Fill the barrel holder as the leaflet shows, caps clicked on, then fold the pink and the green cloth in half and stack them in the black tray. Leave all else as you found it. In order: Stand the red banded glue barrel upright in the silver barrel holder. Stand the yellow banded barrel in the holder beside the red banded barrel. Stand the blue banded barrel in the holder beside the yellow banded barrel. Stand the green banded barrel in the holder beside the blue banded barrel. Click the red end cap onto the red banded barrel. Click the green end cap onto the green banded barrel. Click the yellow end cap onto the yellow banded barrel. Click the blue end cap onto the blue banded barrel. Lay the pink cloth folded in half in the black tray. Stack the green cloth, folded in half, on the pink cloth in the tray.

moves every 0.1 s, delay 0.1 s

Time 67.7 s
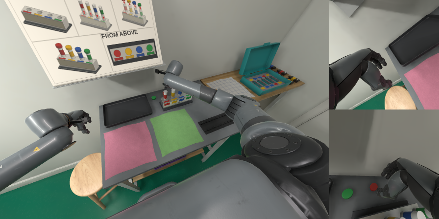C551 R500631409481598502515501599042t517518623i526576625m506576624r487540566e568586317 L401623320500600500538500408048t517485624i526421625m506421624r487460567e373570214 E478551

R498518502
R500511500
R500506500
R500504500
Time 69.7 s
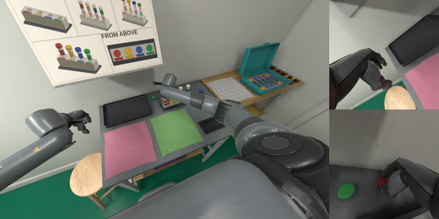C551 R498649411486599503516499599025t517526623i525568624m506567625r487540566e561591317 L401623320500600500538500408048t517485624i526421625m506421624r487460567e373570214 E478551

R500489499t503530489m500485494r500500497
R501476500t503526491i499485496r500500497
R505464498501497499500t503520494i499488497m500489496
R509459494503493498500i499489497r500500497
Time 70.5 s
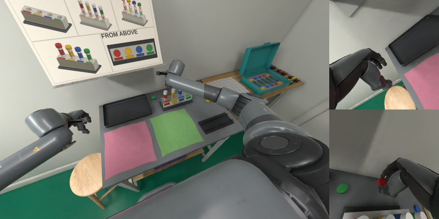C551 R504622407489599509499491600023t517527623i525568624m506566624r487541559e575582316 L401623320500600500538500408048t517485624i526421625m506421624r487460567e373570214 E478551

R501476466506484496500r500501498
R492489458506484497500t504530489
R486493454505485497500
R485492457505487497500
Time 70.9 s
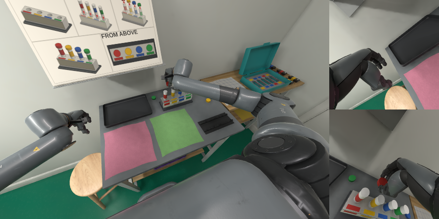C551 R504613391492598517475482595023t517527623i525568624m506566624r487542556e588577311 L401623320500600500538500408048t517485624i526421625m506421624r487460567e373570214 E478551

R489497471503492498500
R494502486501496499500
R497504495t504527490i499485496m500487495r500501500
R498503497t503521493i499489497m500490496
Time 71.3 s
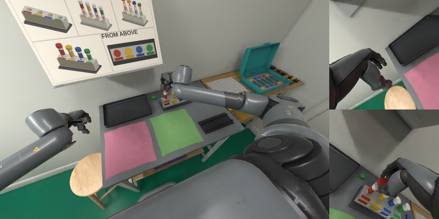C551 R500612381493598520464479591023t517527623i525568624m506566624r486542556e593576307 L401623320500600500538500408048t517485624i526421625m506421624r487460567e373570214 E478551

R499502498
R500501498500499500500t503521494i499488497
hold
hold
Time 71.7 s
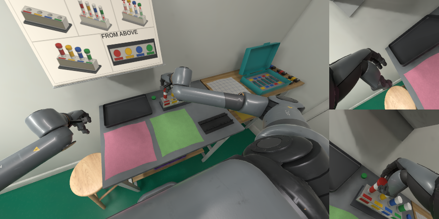C551 R499613380493598520463479591024t517527623i525568625m506566624r486543556e593577307 L401623320500600500538500408048t517485624i526421625m506421624r487460567e373570214 E478551

hold
R499505501501500501500
R498510501
R499512501501500501500
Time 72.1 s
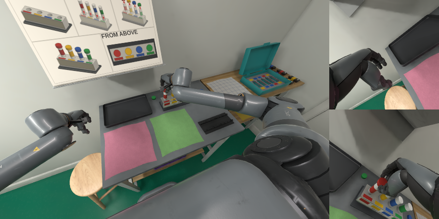C551 R499614380493598521463478590024t517527623i525568625m506566624r486543556e593577307 L401623320500600500538500408048t517485624i526421625m506421624r487460567e373570214 E478551

R500509501e500501499
R501505503
R502502506499500500500
R501502505493500502500
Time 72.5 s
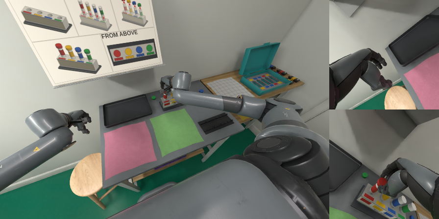C551 R499618381492597521463477590024t517527623i525568625m506566624r486543556e592579306 L401623320500600500538500408048t517485624i526421625m506421624r487460567e373570214 E478551

R501502504487500504500
R502503504484500504500
R502504503484500504500
R501503501490500502500
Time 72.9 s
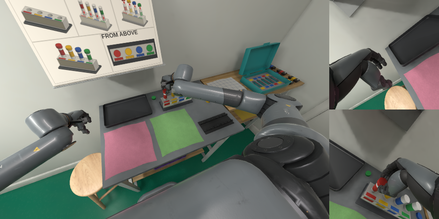C551 R499619383487599502464493593024t517527623i525568625m506566624r486543556e591576309 L401623320500600500538500408048t517485624i526421625m506421624r487460567e373570214 E478551

hold
Rt502524492i499487496m500489496
Rt503527490i499485495m500487495
R500503500t503530489i499483495m500486495
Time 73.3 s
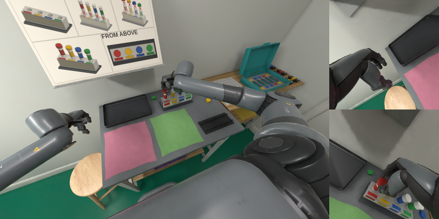C551 R499619383485599496464498593023t517527623i525568624m506566624r486543556e591575310 L401623320500600500538500408048t517485624i526421625m506421624r487460567e373570214 E478551

R500507499i499484495
R500512498
R500514498
R501516499
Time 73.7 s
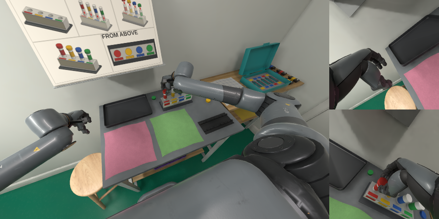C551 R499620383485599497464497593023t517528623i525567624m506566624r486543556e590576310 L401623321500600500538500408048t517485624i526421625m506421624r487460567e373570215 E478551

R501515499
R501512499
R501503499
R501493499
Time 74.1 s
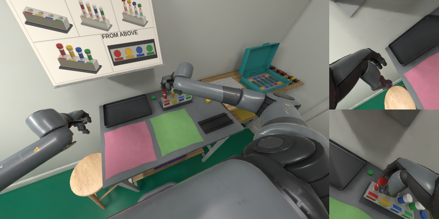C551 R499620383485599498464497593023t517528623i525567624m506566624r486543556e590576310 L401623321500600500538500408048t517485624i526421625m506421624r487460567e373570215 E478551

R500490500499500500500
R500490500t503528490i499486496
Rt503521493i499490497m500490496
hold
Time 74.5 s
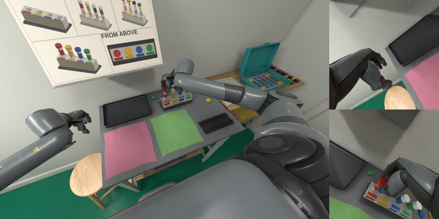C551 R499616382485599496464498593023t516527623i525567624m506566624r486543556e591574310 L401623320500600500538500408048t517485624i526421625m506421624r487460567e373570214 E478551

R500499500
Ri499489497
hold
hold
hold
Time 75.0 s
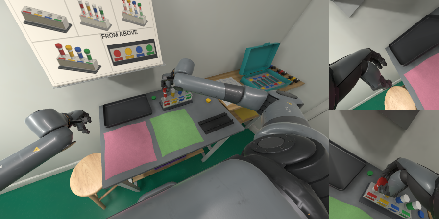C551 R499616382485599496464498593024t517527623i525568624m506566624r486543556e591574310 L401623320500600500538500408048t517485624i526421625m506421624r487460567e373570214 E478551

R500499499
hold
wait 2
R501505500
R500510500t502516495i499492498m500492497
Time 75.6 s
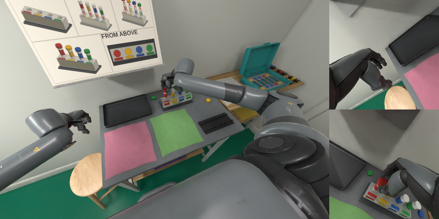C551 R499616382485599497464498593024t517527623i525568624m506566624r486543556e591574310 L401623320500600500538500408048t517485624i526421625m506421624r487460567e373570214 E478551

R500508499t501506499i500497499m500497499
R500503499t500499500i500501500m500501500
Rt500499500i500501500m500501500
R500497499t500499500i500502500m500502500
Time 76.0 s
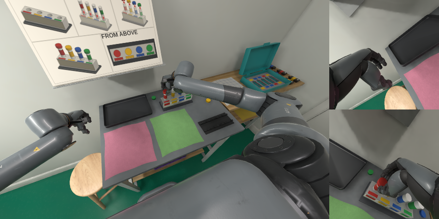C551 R500619382485599496464498593027t517525624i526569624m506567624r486543556e591575309 L401623320500600500538500408048t517485624i526421625m506421624r487460567e373570214 E478551

R499485499t500498500i500502500m500502500
R497475497t500494500i501506500m500506500r500499502
R485482485t500493500i501507500m500507500r500499505
R472497472500501499500i500504500r500499505e490506506
